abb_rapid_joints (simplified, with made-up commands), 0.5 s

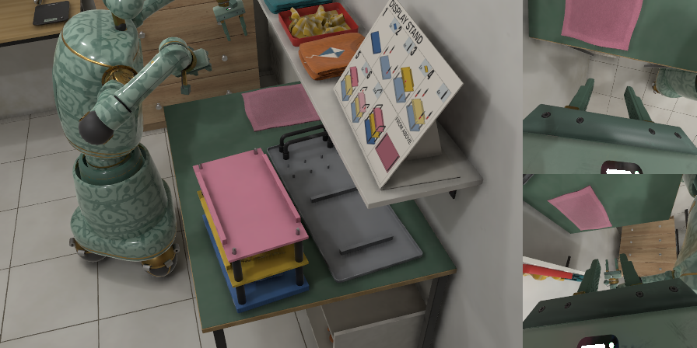R joints 71 110 -15 122 -58 86 -81, 406 -308 327, 36 64 -68, -93 21 -29, 36. L joints 119 34 -75 99 133 -112 13, 579 100 204, 17 -24 -96, -99 0 -17, 55. Torso joints 125. Base. Camera 329 -1817 1237, 11 73 -67, 97 -21 -7
T_ROB_R: MoveAbsJ [70.5,109.7,-14.8,121.8,-57.5,85.8,-80.9], v10, fine, tool0;
T_ROB_R: g_MoveTo 35.6;
T_ROB_L: MoveAbsJ [119.3,33.9,-75.0,99.3,133.4,-111.6,12.6], v10, fine, tool0;
T_ROB_L: g_MoveTo 55.2;
Set_torso [124.5];
Set_base [0.0,0.0,0.0];

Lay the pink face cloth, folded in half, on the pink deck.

T_ROB_R: MoveAbsJ [85.8,89.3,-37.7,120.2,-78.6,91.7,-73.8], v200, fine, tool0;
T_ROB_L: MoveAbsJ [118.8,33.9,-75.1,99.3,133.1,-111.4,12.4], v10, fine, tool0;
Set_torso [126.7];
